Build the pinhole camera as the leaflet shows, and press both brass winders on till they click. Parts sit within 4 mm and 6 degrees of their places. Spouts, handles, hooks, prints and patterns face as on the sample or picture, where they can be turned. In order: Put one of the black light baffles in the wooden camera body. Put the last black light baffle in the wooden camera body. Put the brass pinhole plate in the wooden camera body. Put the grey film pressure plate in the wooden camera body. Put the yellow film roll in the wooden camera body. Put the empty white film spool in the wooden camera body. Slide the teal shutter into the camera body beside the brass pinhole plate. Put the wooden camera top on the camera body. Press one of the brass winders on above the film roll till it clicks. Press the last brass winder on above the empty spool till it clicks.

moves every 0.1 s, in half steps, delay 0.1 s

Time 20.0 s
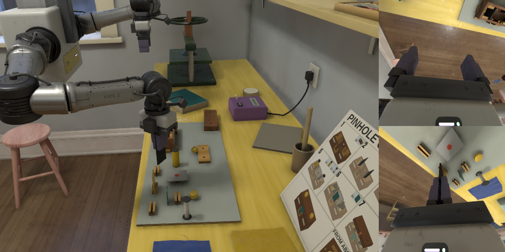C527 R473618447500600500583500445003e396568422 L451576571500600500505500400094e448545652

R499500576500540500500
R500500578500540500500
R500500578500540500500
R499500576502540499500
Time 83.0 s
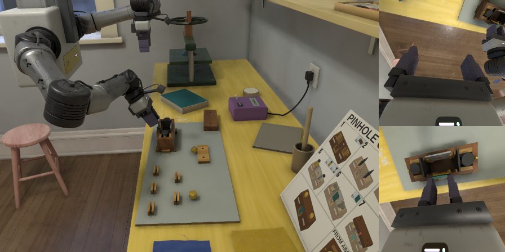C527 R462631512551586501500501400027e417578434 L451576571500600500506500400094e448545652

R498508501500500466500e489518498
R497510500502500467500
R497512500501500473500
R497512500499500488500
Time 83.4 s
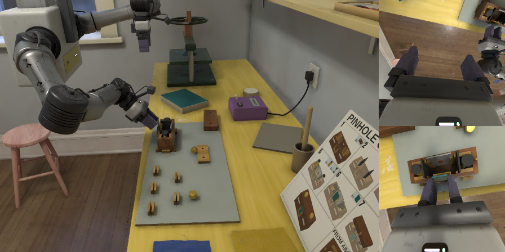C527 R462633512570571501500501400027e414582433 L451576571500600500506500400094e448544652

R498508501500500507500
R498504501501500519500
R497500500500498524500
R497498500499498527500
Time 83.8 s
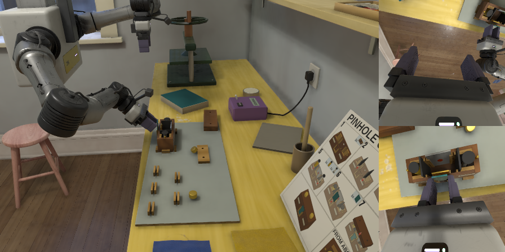C527 R461635512570572501500501400027e414583433 L451576571500600500506500400094e448544652

R497498500499500527500
R496500501499500530500
R497500500500500532500
R497498500500500532500
